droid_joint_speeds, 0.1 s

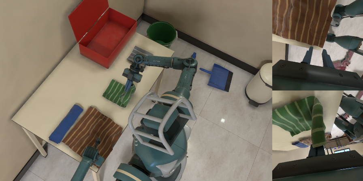R joints 21 76 -34 100 -59 72 96, 375 -304 109, -4 72 -70, -100 -2 4, 3. L joints 79 57 -98 137 -107 77 -8, 297 164 98, 1 -10 -99, -100 0 -1, 32. Torso joints 412. Base. Camera -18 490 1758, 18 -44 -88, -86 -50 7

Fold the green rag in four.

[0.51, -0.54, -0.19, -0.64, -0.26, 0.62, 0.27, 1.00, 0.00, 0.00, 0.00, 0.00, 0.00, 0.00, 0.00, 0.71, 0.000, 0.000, 0.000, 0.00]
